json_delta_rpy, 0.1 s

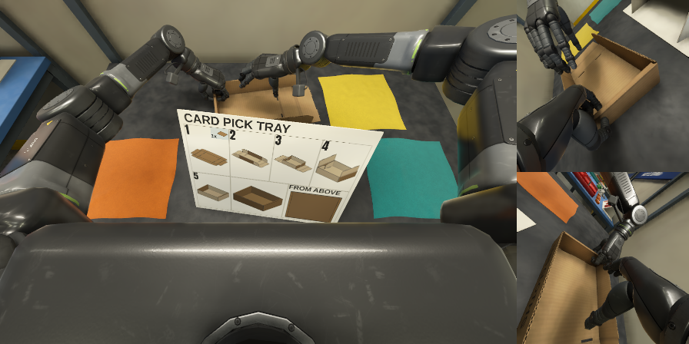R 556 -2 108, 25 19 -95, 16 96 23, 96, tips 15 -12 123, 21 106 124, 4 106 125, -13 106 122, -28 105 102. L 573 155 36, 1 4 -100, -1 100 4, 0, tips 20 -35 107, 19 -56 106, 6 -45 61, -10 -43 56, -22 -42 51. Base. Head 0 66. Camera 60 0 573, 39 0 -92, 0 -100 0

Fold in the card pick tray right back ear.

{"right": {"position": {"x": 13.2, "y": -8.6, "z": 0.9}, "rotation": {"roll": 0.7, "pitch": -1.1, "yaw": -3.6}}}
